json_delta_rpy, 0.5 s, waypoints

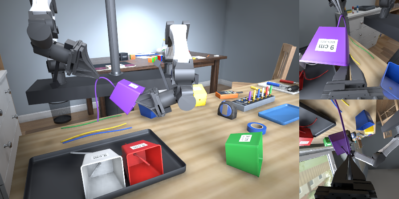R 445 -128 211, 16 90 -39, -88 31 35, 1. L 471 -7 125, -28 -90 -34, -95 30 -1, 1. Camera 1145 -143 364, -90 26 -34, 29 96 -3

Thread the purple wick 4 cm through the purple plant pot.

{"right": {"position": {"x": 6.5, "y": 8.8, "z": -2.8}, "rotation": {"roll": 0.3, "pitch": -2.5, "yaw": 1.2}, "grip": 0.00}, "left": {"position": {"x": 0.0, "y": 0.2, "z": 0.0}, "rotation": {"roll": 0.0, "pitch": -0.1, "yaw": 0.1}, "grip": 0.00}}
